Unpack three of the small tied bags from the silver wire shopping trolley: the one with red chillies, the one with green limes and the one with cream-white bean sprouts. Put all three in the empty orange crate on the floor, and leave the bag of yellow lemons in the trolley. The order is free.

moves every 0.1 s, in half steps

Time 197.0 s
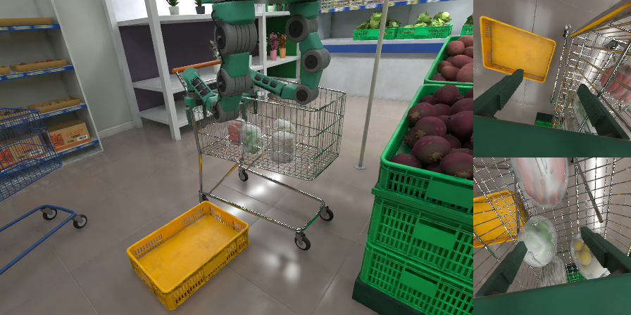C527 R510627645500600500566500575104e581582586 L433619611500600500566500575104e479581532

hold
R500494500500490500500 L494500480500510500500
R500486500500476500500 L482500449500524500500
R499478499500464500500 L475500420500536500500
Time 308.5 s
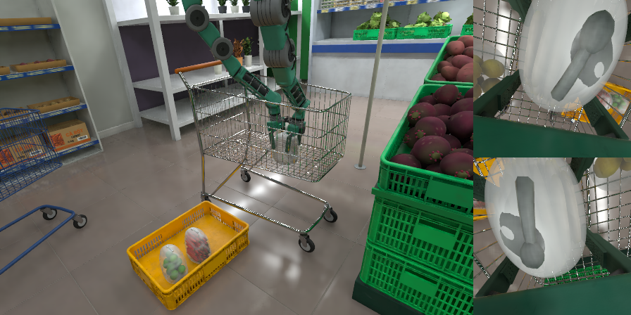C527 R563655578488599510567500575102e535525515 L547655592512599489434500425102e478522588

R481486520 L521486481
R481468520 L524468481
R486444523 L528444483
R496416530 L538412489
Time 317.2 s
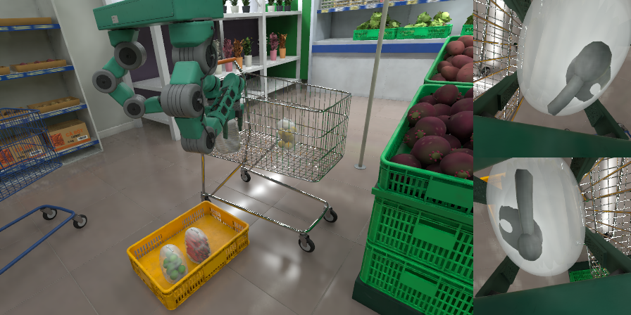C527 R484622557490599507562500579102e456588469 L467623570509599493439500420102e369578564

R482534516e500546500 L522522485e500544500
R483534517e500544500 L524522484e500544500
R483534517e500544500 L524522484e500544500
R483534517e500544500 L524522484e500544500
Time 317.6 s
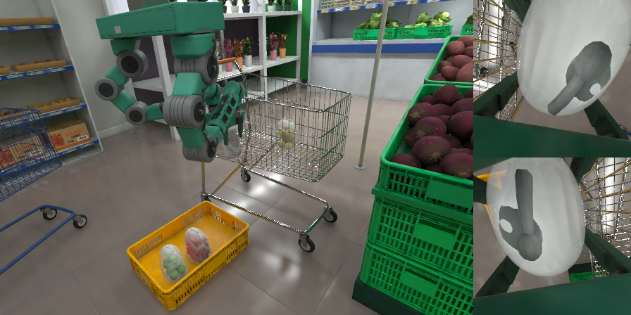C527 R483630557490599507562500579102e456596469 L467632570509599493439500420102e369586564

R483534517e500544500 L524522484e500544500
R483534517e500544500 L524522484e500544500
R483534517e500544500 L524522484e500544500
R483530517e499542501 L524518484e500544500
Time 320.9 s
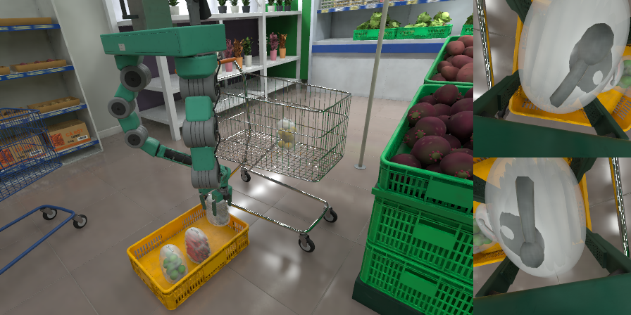C527 R459733548490599509570501571102e460621462 L444733563509599490430499428102e361617564

R479584527 L520582486
R482582530 L522580488
R486576531509500506500 L527574490
R488570533 L528568491
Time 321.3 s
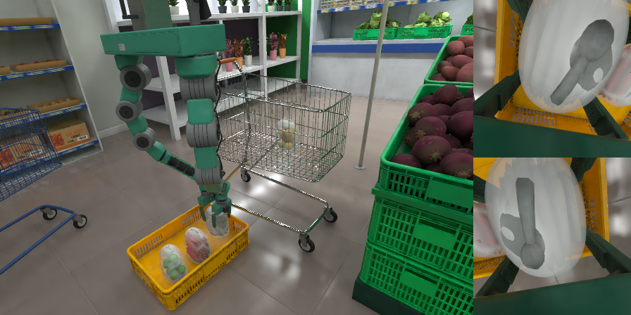C527 R457752547490599509570501571102e461624473 L442753562509599489430499428102e372621565

R491558536e503512566 L532556492
R491546536 L532544492
R494532535 L532530492
R494522535 L532520492
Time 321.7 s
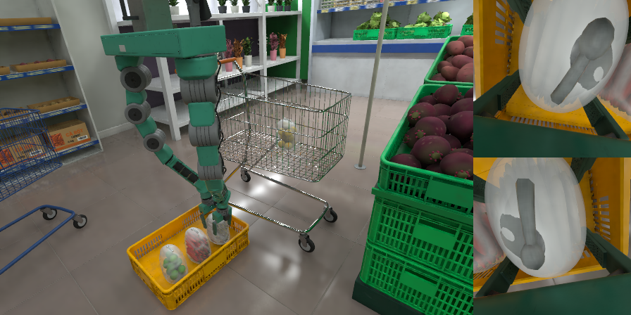C527 R457765546490599509570501571102e462626485 L441765562509599489430499428102e383624566

R494514535 L534514494
R496510535 L534510497
R503502528 L525502502497502492500
R507496521 L516498510
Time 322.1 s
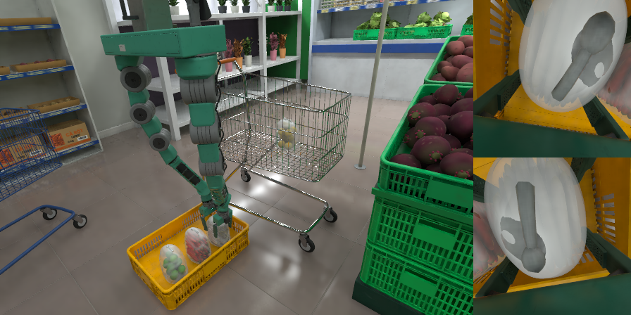C527 R457769547490599510571500571102e462625492 L442769562510599489430499428102e389624566

R506496517 L511498508
hold
R503496511 L507498504
L506498503
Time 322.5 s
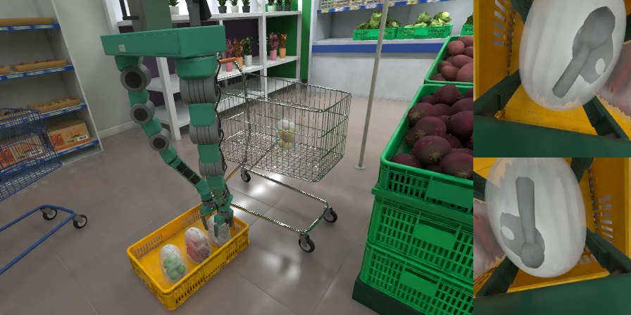C527 R458769548488599511571500571103e462626492 L443769563512599488430499428103e389624566

hold
R500496508503500500510 L504498501500502497510
hold
R506486503 L500488506
R514466494 L492466514
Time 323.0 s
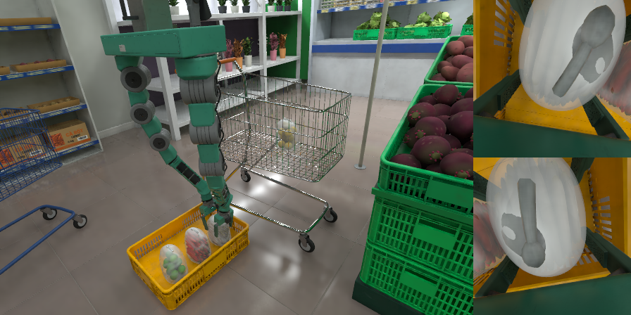C527 R458768548488599512570500571104e462626490 L443769563512598487430499428103e388624566

R517440488 L486438514
R508420489 L485418510
R503404491 L489406503
R506396494 L496396504
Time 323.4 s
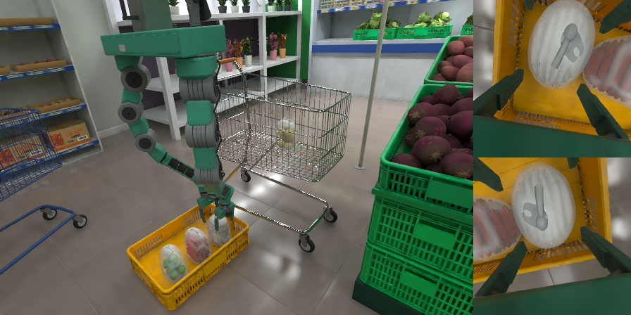C527 R460753546488598513571500571104e460624472 L441753565513598487430500429104e369622564

R507394496 L496394507
R507394496 L494394509
R507392493 L492394506
R506392491 L490392504
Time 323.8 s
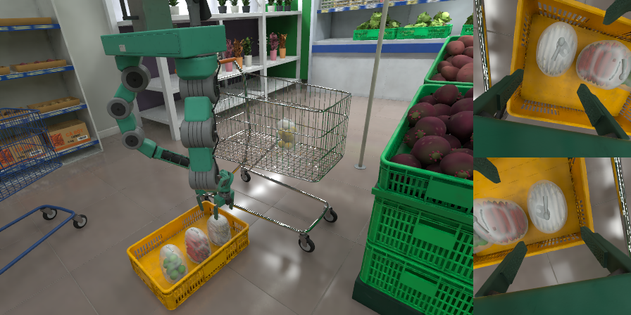C527 R462732545488598513571499571104e458620458 L440732567513598487430500429104e355616561

R504400493 L493398504
R504412496 L496410504
R504436499 L497436503
R503468500 L499468501
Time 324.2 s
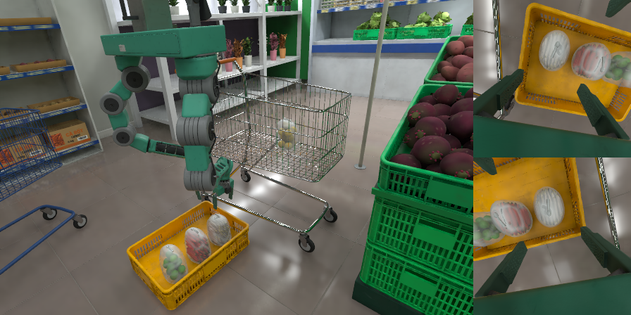C527 R463715544488598513571499571104e456616450 L439715568514598487430501429104e347610559

R500492500
L500500500
hold
hold
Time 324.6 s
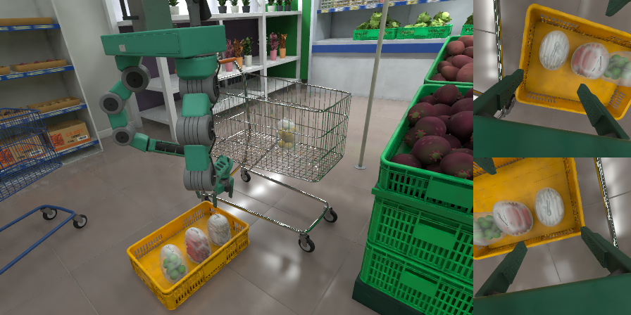C527 R463714544488598513571500571104e456616450 L439714568513598487430500429104e347610559

hold
hold
hold
hold
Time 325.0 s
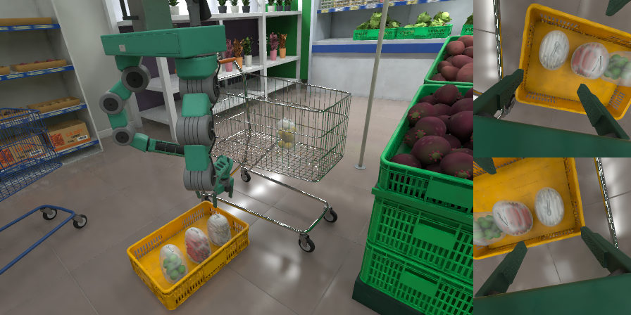C527 R463714544488598513571500571104e456616450 L439714568513598487430500429104e347610559

done
